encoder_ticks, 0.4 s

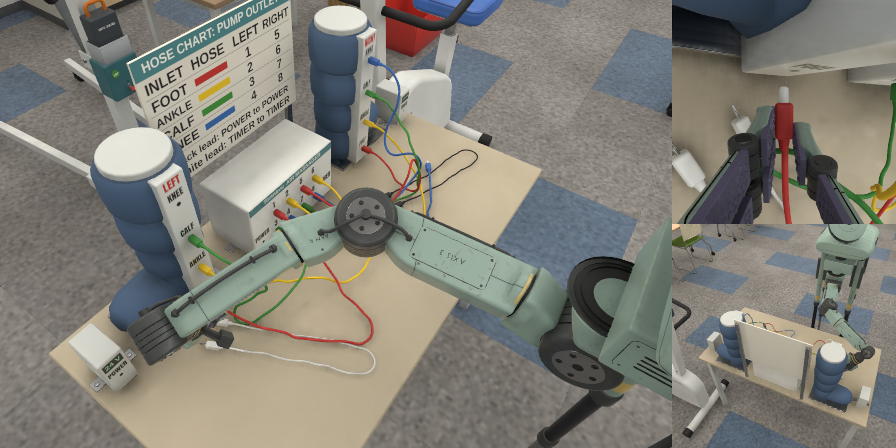R joints -3 100 -113 68 79 -101 62, 820 206 68, 28 -60 -75, -1 -78 62, 13. Torso joints 618. Base. Camera 340 479 913, 37 -54 -76, -81 -58 2
2018,3191,759,2827,2943,899,2759,13,618,0,0,2048

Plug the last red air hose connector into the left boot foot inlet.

2041,3202,743,2855,2952,917,2763,6,617,0,0,2048
